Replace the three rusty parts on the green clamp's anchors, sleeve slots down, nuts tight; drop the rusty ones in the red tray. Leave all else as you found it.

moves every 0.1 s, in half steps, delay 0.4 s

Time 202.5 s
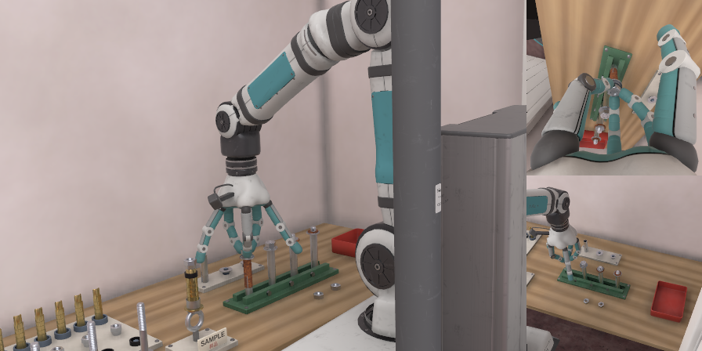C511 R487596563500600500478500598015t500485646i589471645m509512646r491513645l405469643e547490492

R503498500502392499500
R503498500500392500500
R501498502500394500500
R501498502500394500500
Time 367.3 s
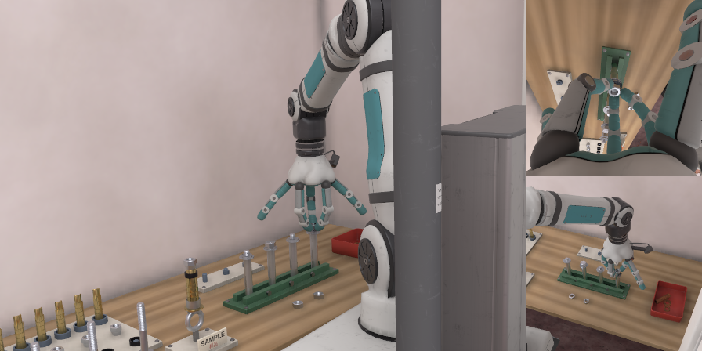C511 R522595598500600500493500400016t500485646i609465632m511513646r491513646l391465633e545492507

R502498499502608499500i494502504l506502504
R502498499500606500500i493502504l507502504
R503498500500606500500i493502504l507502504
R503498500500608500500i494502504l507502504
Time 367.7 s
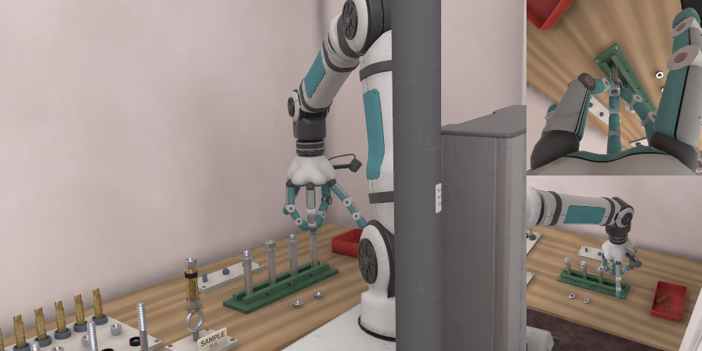C511 R522595598500600500424500434015t500485645i602467638m510513646r491513646l398467638e545492508

R502498499500608500500i495502503l506502503
R502498499501606502500i495502503
R502498499501606502500
R502498499500608500500
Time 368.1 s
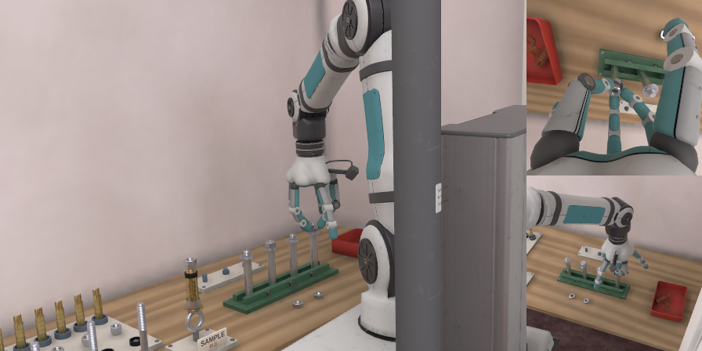C511 R522595598500600500400500509015t500485645i595469642m510513646r491513646l406469643e545492507

R502498499500608500500
R502498499500608500500
R502498499500608500500
R500498500500606500500
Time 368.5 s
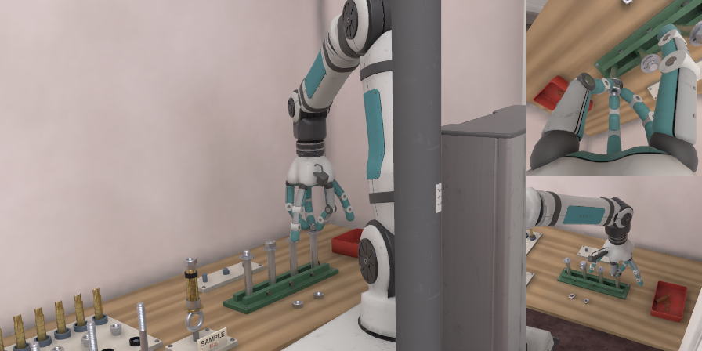C511 R522596598500600500437500577015t500485645i590471645m510513646r491513646l411471645e545492507

R500498500500606500500
R503498500501608502500
R503498500501608502500
R502496499500606500500
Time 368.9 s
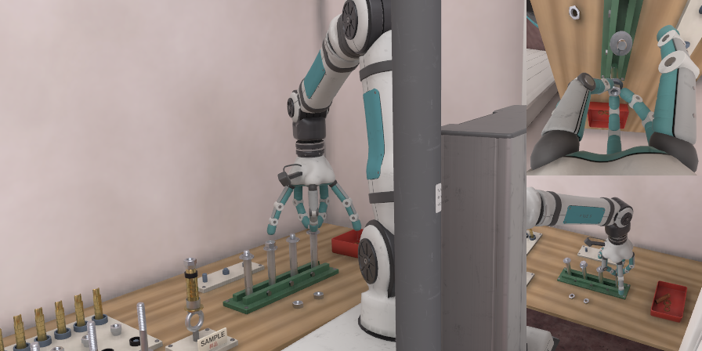C511 R522596598500600500502500600015t500485645i589471645m510513646r491513646l411471645e545492507

R500498500500606500500t500511494m492493494r506493495
R500498500500608500500
R502496499500608500500
R502498499500608500500
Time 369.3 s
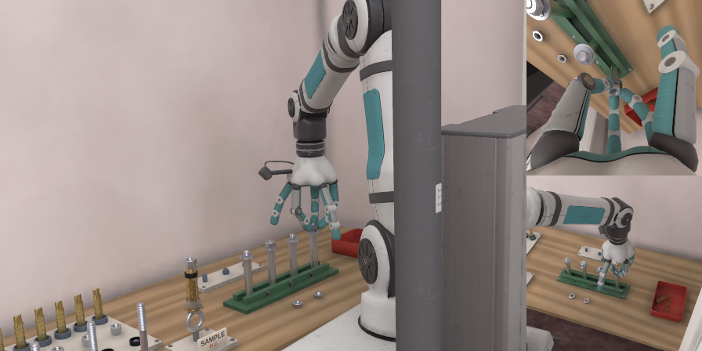C511 R522596598500600500580500560015t500485646i589471645m510513646r491512646l411471645e545492507

R502498499500608500500
R503498500500606500500
R503498500502606499500
R502496499502600499500t500508496m494494496r505494497
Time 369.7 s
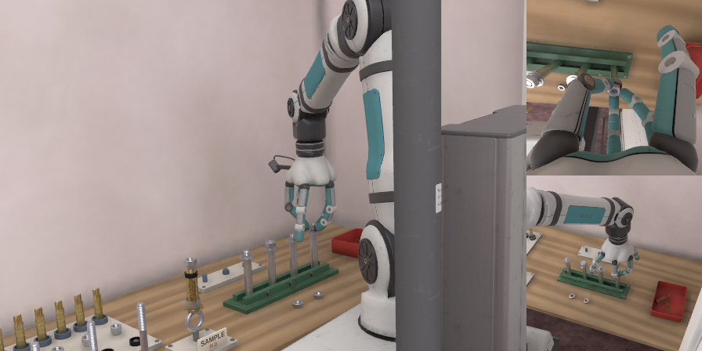C511 R522596598500600500599500484015t500485645i589471645m510513646r490513646l411471645e544492508

R502496499500562500500t500503499m498498499r502498499
R502498499500514500500t500499500m501500500r501500500
R502498499500458500500r500500499
R502498499500414500500t500499499m501501499r500501499
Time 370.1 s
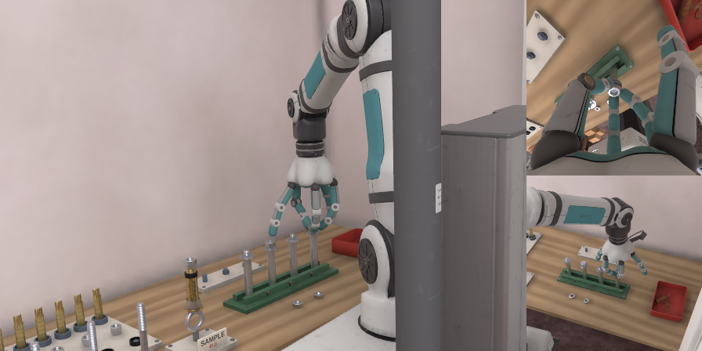C511 R522596598500600500558500419015t500485645i589471645m509513645r490513646l411471645e544492508

R503498500500396500500t500499499r500501499
R500498500500392500500t500498500m501502500r500502500
R502500499500392500500t500499500r499501500
R502500499500392500500
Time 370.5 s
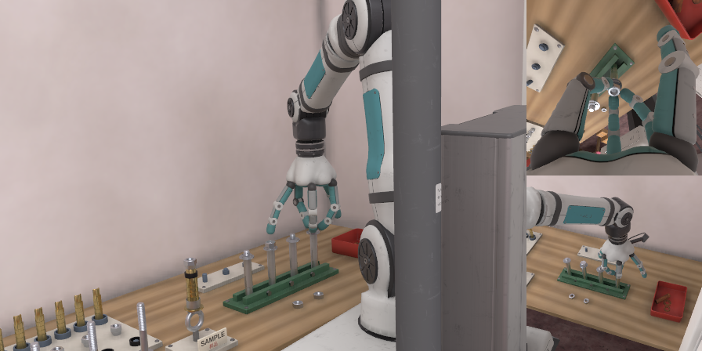C511 R522596598500600500554500416018t500483646i589471645m511514646r489514647l411471645e544492508

R502498499500394500500t500499500i510497495r499501500l490497495
R502498499500394500500t500498501i513496492m501501501l484495491
R502500499498394501500i513496492r499502501l484495490
R500500500498394501500i512496491m501501501l488496491
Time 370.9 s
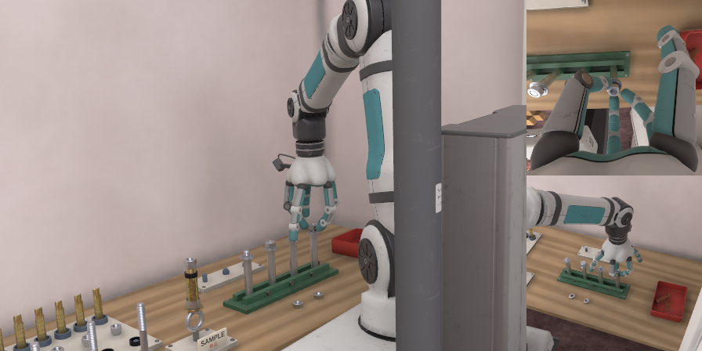C511 R522596598501600500599499490022t500481646i589471645m511516645r489515646l411471645e544492507

R500498500500392500500t500499500i510496492l491497493
R502498499500392500500i509497493l494498494
R502498499500394500500i506498495l496499496
R502500499500394500500
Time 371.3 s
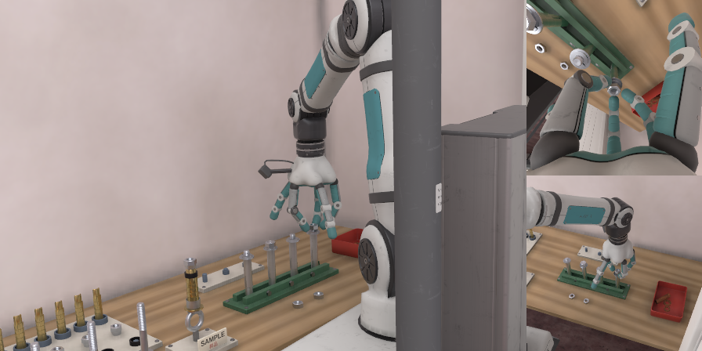C511 R522596598500600500583500556024t500480646i600468639m512516646r488516646l397467638e545492507

R502500499500392500500
R502498499500392500500l499500499
R500498500500394500500i501500499
R500498500500394500500
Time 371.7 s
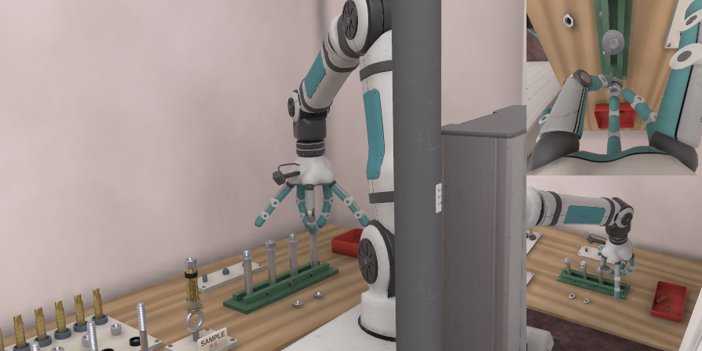C511 R522595598500600500517500598026t500479646i611464631m512517646r487517647l389464631e545492508

R502500499500394500500
R502498499500394500500
R502498499500394500500
R500498500500392500500
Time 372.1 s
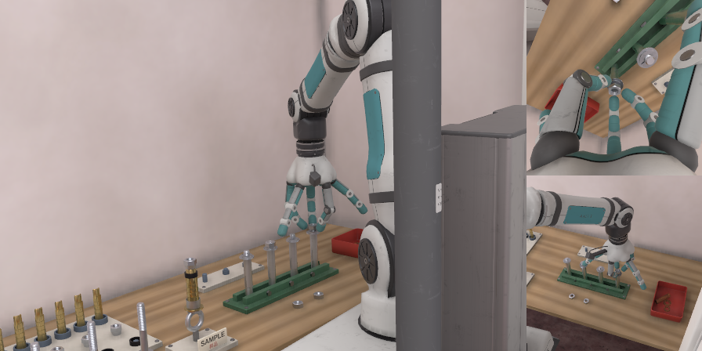C511 R522596598500600500433500575026t500479646i612464629m512517646r487517647l388464629e545492507

R502500499500392500500
R502500499500394500500
R502498499500394500500
R500498500500394500500
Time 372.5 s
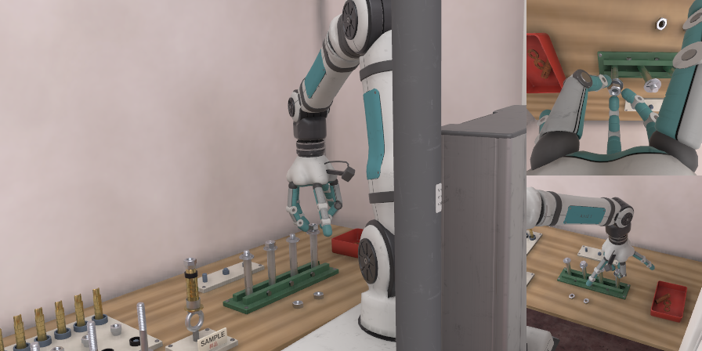C511 R522595598500600500400500504026t500479646i613464629m512517646r487517647l388464629e545492508

R500498500500392500500r501499500
R502500499500392500500t500504500m498497500r503497500
R502500499501394502500m497496500r503496500
R502498499501422502500t500505500r503496500
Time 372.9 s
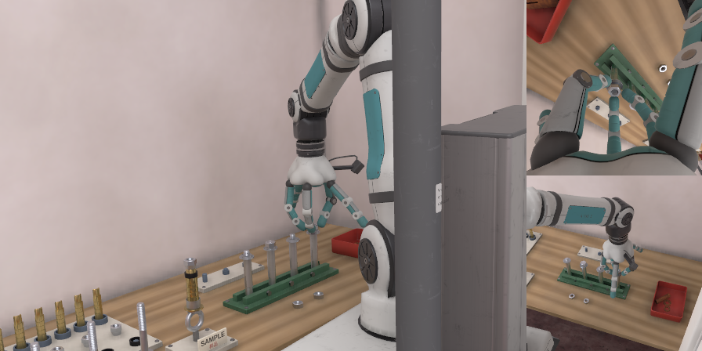C511 R522596598500600500421500439026t500479646i613464629m512517646r487517647l388464629e545492508

R502498499500464500500t500505500m497496500r503495500
Rt500501499m499499499r501498499
Rt500505497i497500502m497495497r504495496l501500501
Rt500510493i495501504m495492494r507492493l503501503
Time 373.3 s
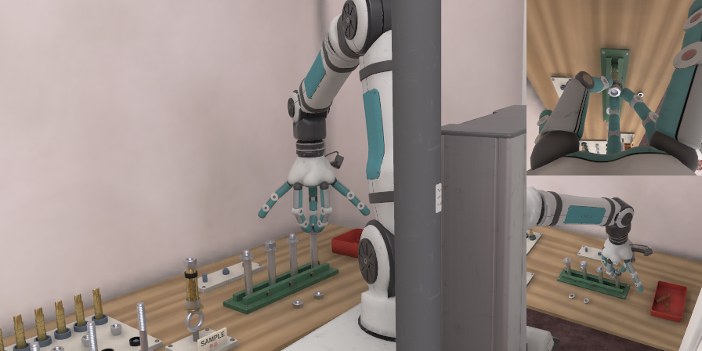C511 R522596598500600500497500400019t500482646i613464629m511514647r489515647l388464629e544492508

R502498499500528500500t500512493i494502505m494491494r508491493l505501504
R502498499500572500500i494502505l506502505
R502498499500598500500i494502505r506490494l506502505
R500496500500606500500i494502505m492493495l506502505
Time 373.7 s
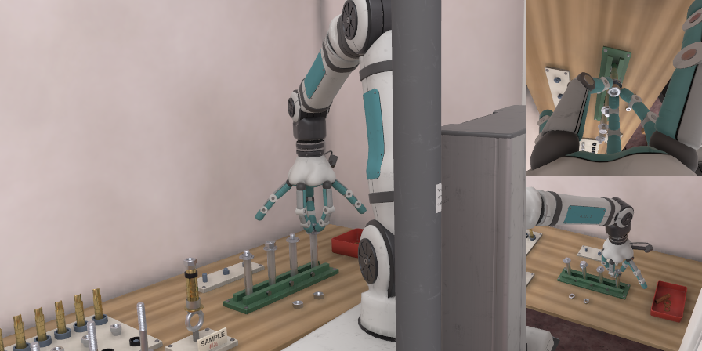C511 R522596598500600500505500400017t500483647i612464629m509513647r490513647l388464629e544492508

R500496500502608499500i494502504l506502504
R500498500502608499500i494502504l506502504
R500498500501606502500i494502504r504488494l506502504
R501498502501606502500i493502504m492494495l506502504
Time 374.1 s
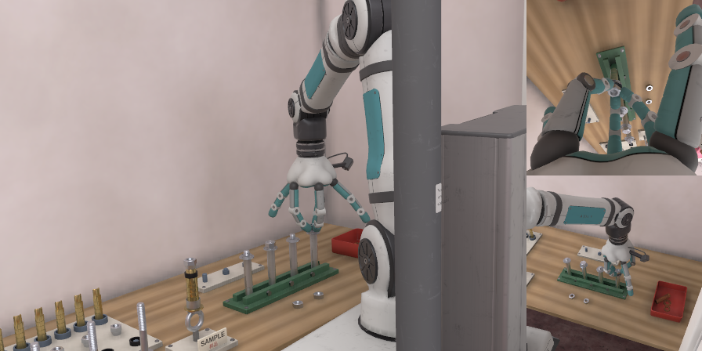C511 R522596598500600500462500408015t500485645i605466635m510511646r492514646l394465634e544492508

R501496502500608500500i493502504l506502503
R501498502500608500500i493502504l506502503
R501498502500608500500i495502503m491494495l505502503
R501496502500606500500
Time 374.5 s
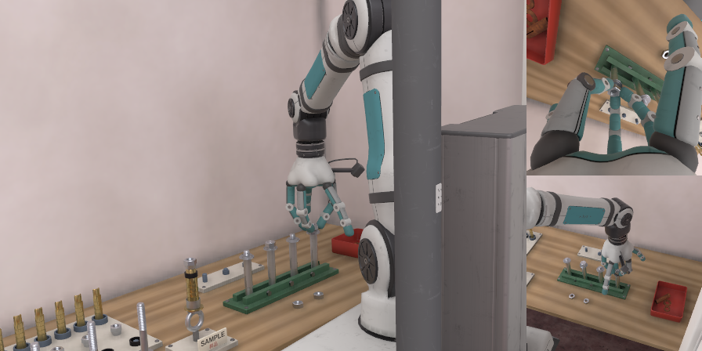C511 R522596598500600500407500463014t500485645i598468640m510511646r492514646l400468639e545492507

R501498502500606500500r504488494l503501502
R503498500500608500500
R503498500500608500500
R503498500500608500500
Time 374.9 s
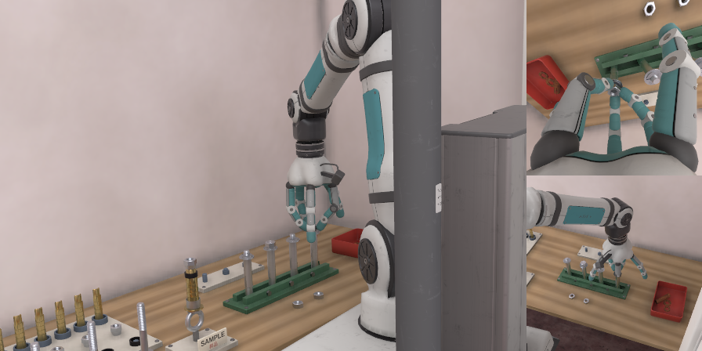C511 R522596598500600500414500551014t500485645i590471645m510511646r492513646l408470643e544492508

R503498500500606500500
R503498500500606500500
R504498499500608500500
R504498499500608500500
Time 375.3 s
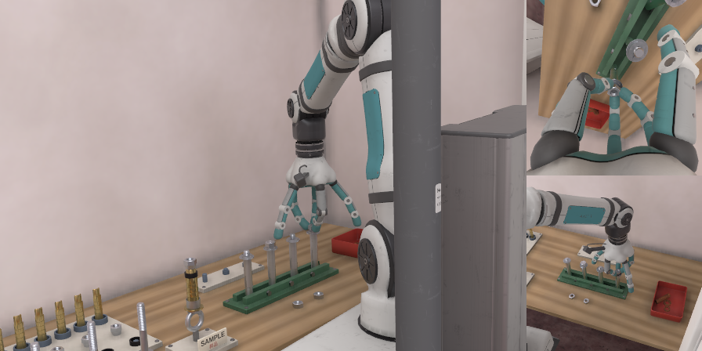C511 R522596598500600500476500597014t500485645i589471645m509511646r491513647l410471645e544492508

R504498499500606500500
R503498498500606500500
R503498498500608500500
R503498498500608500500
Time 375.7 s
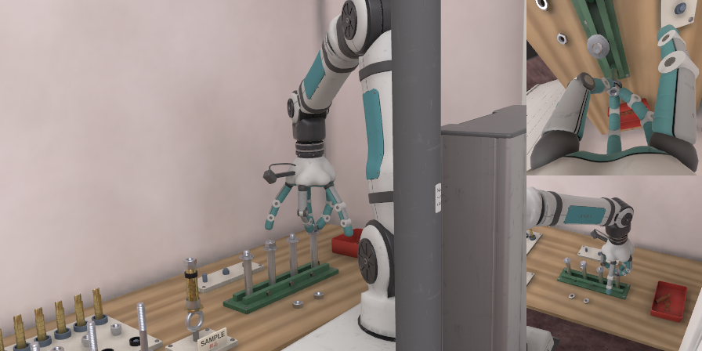C511 R522596598500600500554500584014t500484646i589471645m509511646r491513647l410471645e544492508

R503498498500608500500m492495495r504488493l501500501
R502498499500608500500
R500498497500606500500
R500498497500606500500
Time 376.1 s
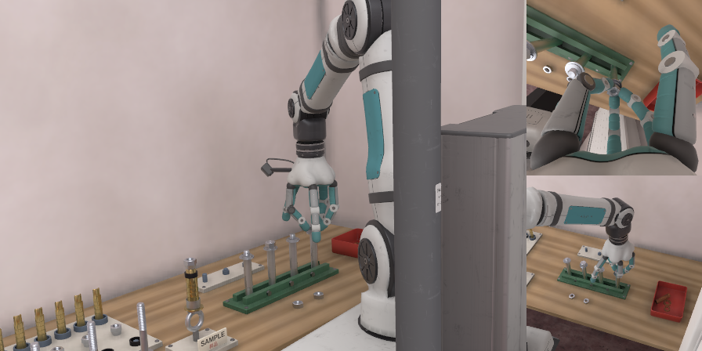C511 R522596598500600500598500520014t500484646i589471645m509511646r491513647l410471645e544492508

R500498497500608500500
R500498497500594500500t500507496m495496497r503492496
R499498498500552500500t500502499m499499499r501498499
R499498498500502500500t500499500m500501500r500501500
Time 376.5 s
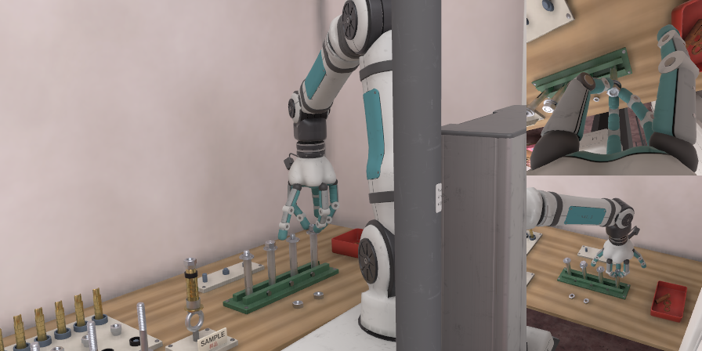C511 R522596598500600500583500444014t500484646i589471645m508512646r490513646l411471645e545492508

R499498498500448500500m500501500
R500498500500410500500t500499500m500501500r499500500
R502498499500394500500r499501499
R502498499500392500500t500498499m502501499r498502499
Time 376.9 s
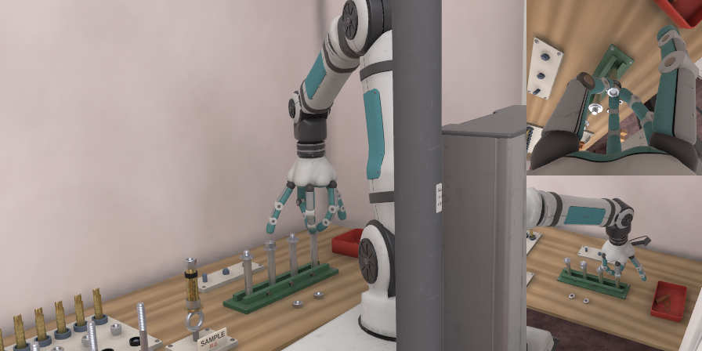C511 R522596598500600500544500410016t500484646i589471645m509512646r490513647l411471645e545492508

R500498500500392500500r498503500
R500498500500394500500t500498500r499502500
R502500499500394500500i510497495m502502501l490497494
R502500499500392500500t500499501i513496492r500501500l484495490
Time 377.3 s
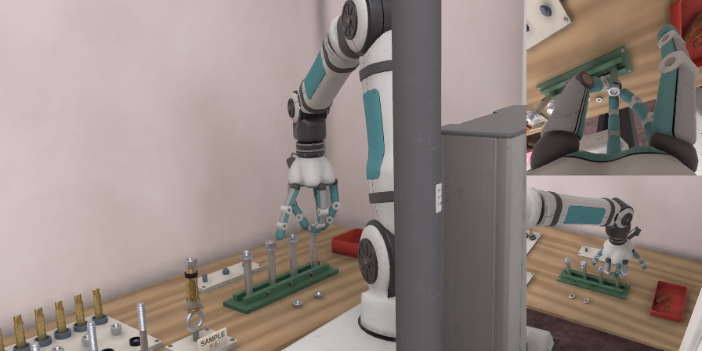C511 R522596598500600500589500455019t500482646i589471645m509515647r489514646l411471645e544492508

R502498499500392500500i516494489l484495489
R502498499500394500500i514495489l487496491
R502500499500394500500t500499500i511496492m501501500l491497493
R502500499500394500500i507498494l493498495
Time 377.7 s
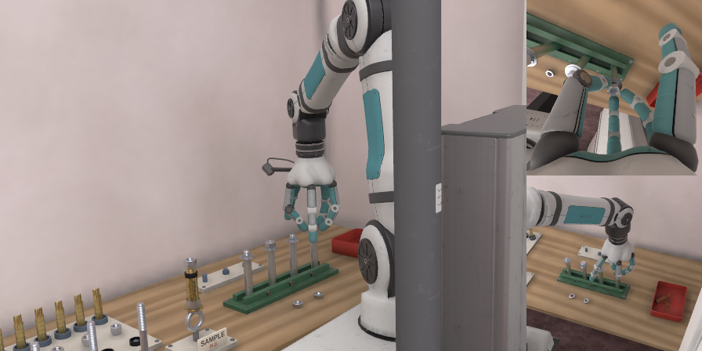C511 R522596598500600500594500533024t500480646i594470643m511516646r487516646l407470643e544492508

R500498500500392500500i504499497
R500498500500392500500l498499498
R502498499500394500500
R502498499500394500500l498499498
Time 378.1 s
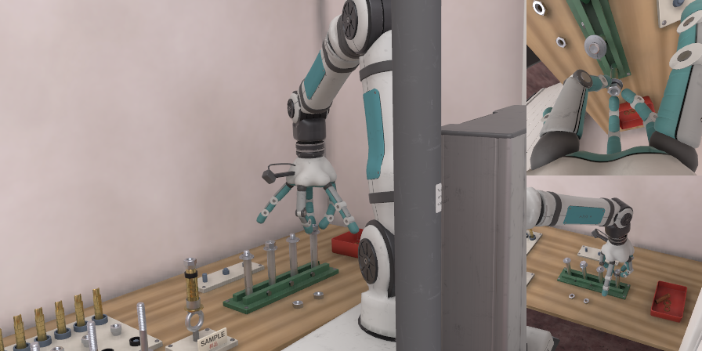C511 R522596598500600500551500586025t500479646i609465633m512517647r487517646l391465633e544492507

R502498499500394500500
R500500500500394500500
R500500500499394498500l499500499
R502498499499392498500
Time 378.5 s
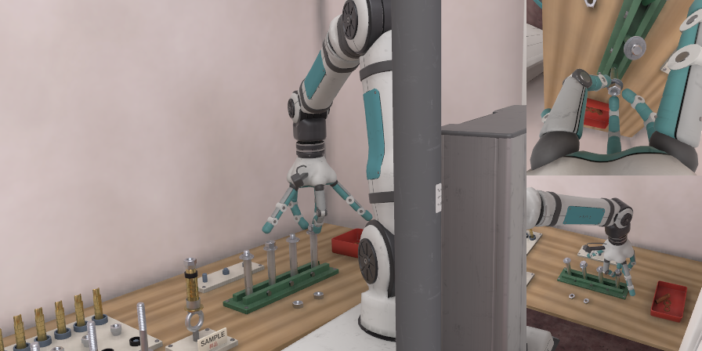C511 R522596598500600500473500596026t500479646i613463629m512517647r487517646l389464631e545492507

R502498499500392500500
R502498499500394500500
R502500499500394500500
R502500499500394500500
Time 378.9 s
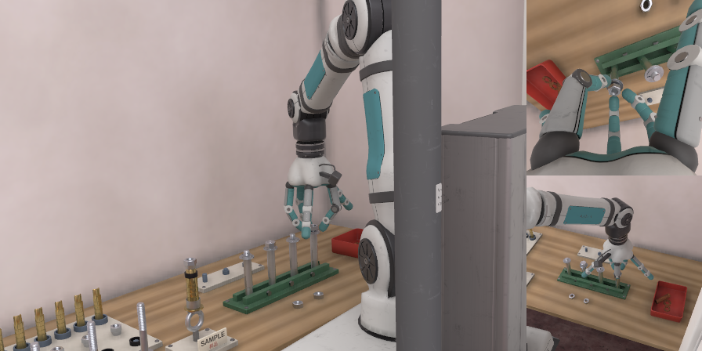C511 R522596598500600500408500539026t500479646i613463629m512517647r487517646l387463629e544492508

R502498499500394500500
R500498500500392500500
R500498500500392500500m499499500r501500500
R502500499500394500500t500504500m497496500r503497500
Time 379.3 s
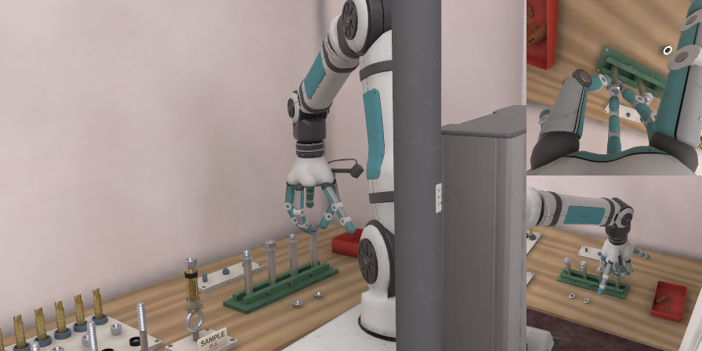C511 R522596598500600500408500461026t500479646i613463629m512517647r487517646l387464629e544492508

R502498499500396500500
R502498499500428500500t500504500m497496500r502496500
Rt500504500r503496500
Rt500504501m500500499r500501500
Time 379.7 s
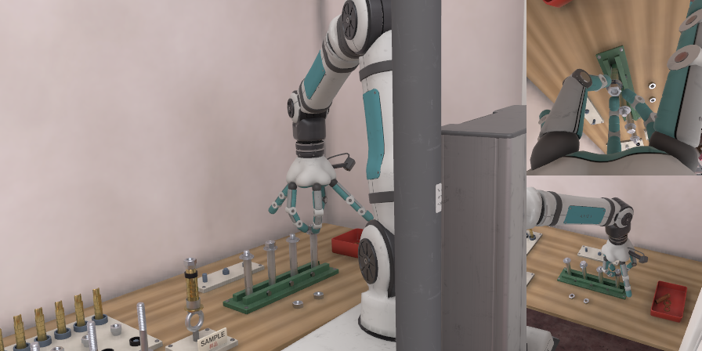C511 R522596598500600500464500407026t500479646i613463629m512517647r488517646l387464629e544492508

Rt500501500m499498499r501499499
R502500499500502500500t500504497i499500501m496494497r504495497l502501502
R502500499500536500500t500509494i496501504m493490495r507491495l506502505
R502500499501578502500t500511493i493502506m492489493r508489493
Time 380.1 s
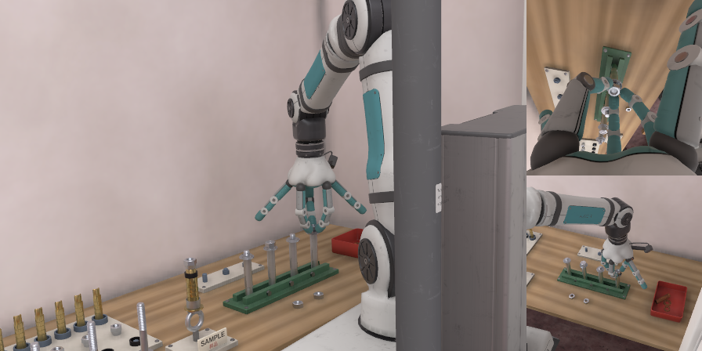C511 R522596598500600500505500400018t500483646i613463629m510514647r489514647l387464629e544492508

R501498502501602502500i493502506r508491494l506502505
R501498502500606500500i494502505m491491494l506502505
R501498502500608500500i494502505l506502505
R503498500500608500500i494502505l506502504
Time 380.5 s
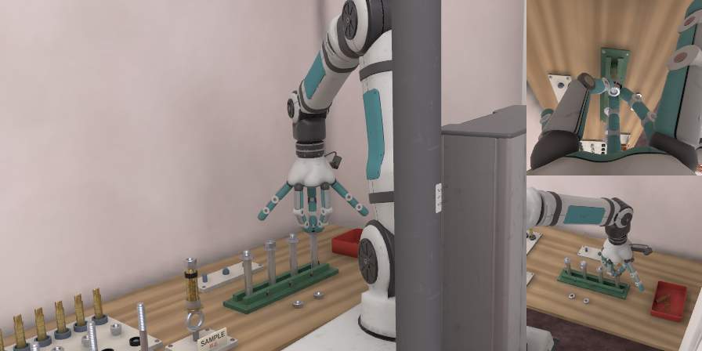C511 R522596598500600500486500401016t500485646i611464631m510513647r490513646l390465632e544492508

R503498500500608500500m490491493r507491494l506502504
R502498499500606500500l507502504
R502498499500606500500l507502504
R503498500500608500500l507502504
